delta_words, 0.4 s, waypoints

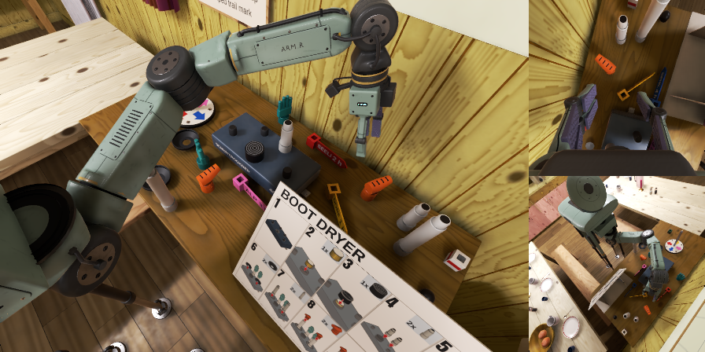R 244 420 393, 26 95 -17, -49 -2 -87, 65. Base. Camera 647, 1 82 57, 100 -2 0

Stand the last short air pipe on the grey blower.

R right 136 down 44 near 94 tipnear 5 cw 15 tipright 8 B500500500
